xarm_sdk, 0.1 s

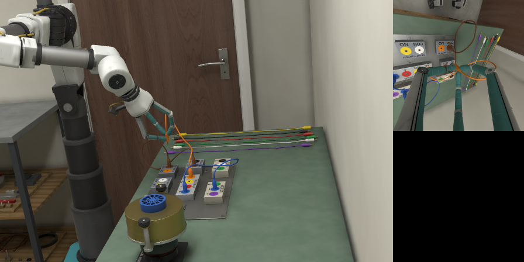R 370 -387 149, 36 49 -80, 45 66 61, 10, tips 0 -15 200, 10 4 198, -8 4 198. Base. Camera 515 -1955 664, -3 95 -31, 99 0 -11
arm.set_servo_cartesian([370.5, -387.1, 148.7, 142.7, 0.9, 145.1])
arm.set_gripper_position(50)
arm.move_thumb(0.0, -15.1, 199.5)
arm.move_index(9.6, 4.3, 198.2)
arm.move_middle(-7.9, 4.4, 197.7)
base.move(0.0, 0.0, 0.0)

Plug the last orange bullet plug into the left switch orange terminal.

arm.set_servo_cartesian([352.5, -392.6, 96.5, 139.5, 0.7, 142.1])
arm.set_gripper_position(0)
arm.move_index(1.8, 3.8, 196.0)
arm.move_middle(0.4, 3.4, 195.2)
